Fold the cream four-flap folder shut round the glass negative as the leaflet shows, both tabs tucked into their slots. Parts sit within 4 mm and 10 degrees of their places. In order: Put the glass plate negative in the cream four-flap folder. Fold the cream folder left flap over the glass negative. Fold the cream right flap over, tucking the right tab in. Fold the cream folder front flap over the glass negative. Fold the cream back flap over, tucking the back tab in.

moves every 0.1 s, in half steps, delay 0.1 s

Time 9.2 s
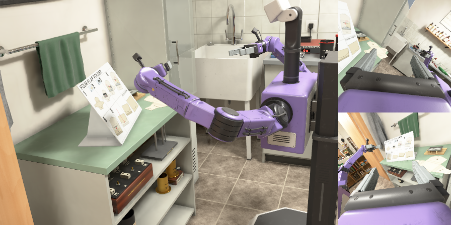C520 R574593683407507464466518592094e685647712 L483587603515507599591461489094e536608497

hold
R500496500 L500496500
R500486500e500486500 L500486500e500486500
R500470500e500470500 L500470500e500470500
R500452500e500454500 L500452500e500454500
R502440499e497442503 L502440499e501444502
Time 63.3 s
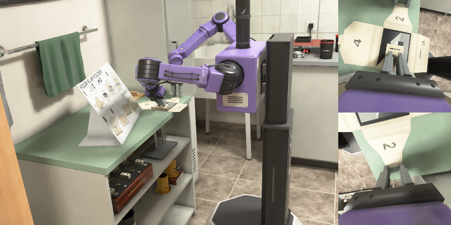C520 R500658723500600500410500543029e567562751 L480653681525582552590500457015e476581574

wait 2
R498502501502500499500
R498498501507500495500
R498490501516500492500
R498482501525500488500
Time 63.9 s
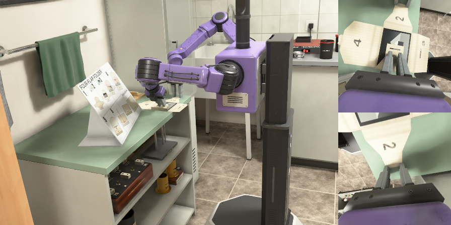C520 R500657723502600504410500543029e566561749 L480653681525582552590500457015e476581574

R496474500535500485500
R494470496538500483500
R493470494542500480500
R495470491542500480500
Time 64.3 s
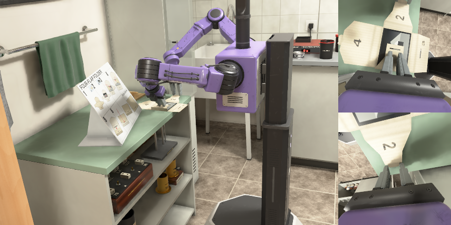C520 R500653722512596525410500543029e557554738 L480653681525582552590500457015e476581574

R495472491540500480500
R494474490537500484500
R495482491527500487500
R496490495517500494500
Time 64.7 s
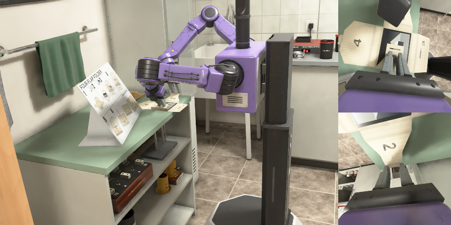C520 R499648721522587545410500543029e548551725 L480653681525582552590500457015e476581574

R499506503500500500500
R502522510480500510500e521504539
R503534514467500515496e539512569
R505538513463500516500
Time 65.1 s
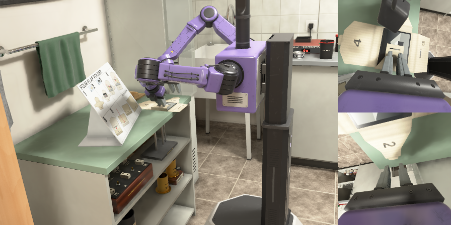C520 R499650722519590540410500543022e550551728 L480653681525581552590500457015e476581574

R503526507475500512500
hold
R498504501 L500510500
hold
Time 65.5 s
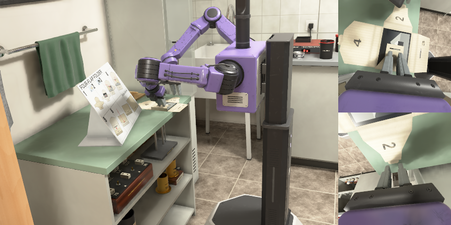C520 R500653723514595529410500543022e554553735 L480653681525582552590500457015e476581574

hold
R498500501 L498500501500500500500
hold
hold
L500502500
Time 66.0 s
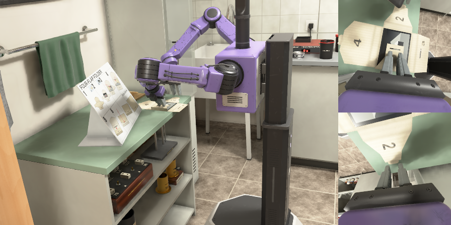C520 R499654723514595529410500543022e554553735 L480653681525581552590500457015e476581574

hold
R500500500500500500526
R501504502491500504500 L500504500
R503510503476500511500 L500510500
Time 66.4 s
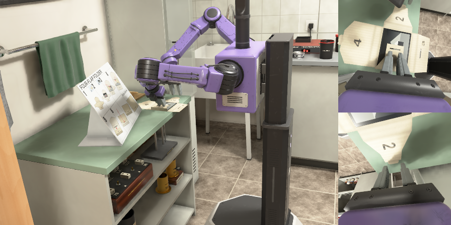C520 R499654723514595528410500543048e555553736 L480653681525581552590500457015e476581574

R504512505462500519500 L500512500
R507514506455500522500
R502514506464500518500
R501514504478500510500
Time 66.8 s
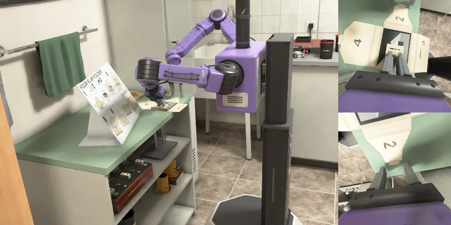C520 R500656724502600506410500543048e566559748 L480653681525581553590501457015e476581573

R498512501
R497510497
R497508497
R497506497500500500496
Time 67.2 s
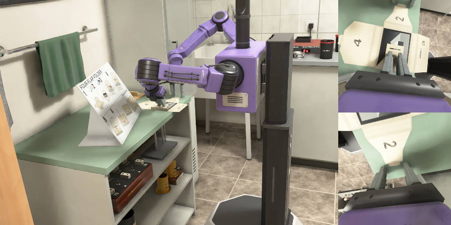C520 R500657723501600502410500543048e567561750 L480653681525581553590501457015e476581573

hold
R497504499
hold
R498504501500500500496
hold
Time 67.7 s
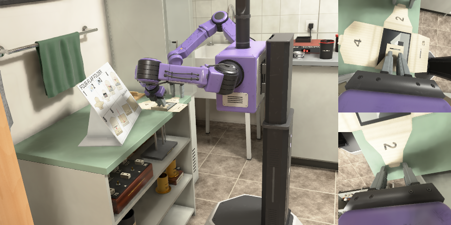C520 R500658723501600502410500543041e566561750 L480653681525581553590501457015e476581573

R498504501500500500496
hold
R496504501500500500496
hold
